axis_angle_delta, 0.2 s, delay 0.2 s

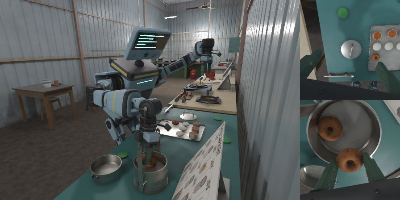R 585 -489 128, -7 -19 -98, 94 -34 0, 50. L 498 306 372, 0 0 -100, 0 -100 0, 110. Base. Camera 986 -897 534, -63 72 -28, 76 65 -3

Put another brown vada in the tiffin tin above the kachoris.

right position: 0.0 0.0 -2.0; rotation: -0.31 -0.94 -0.12 0.1; gripper: 4.8
left position: 0.0 0.0 0.0
base: 0.0 0.0 0.0
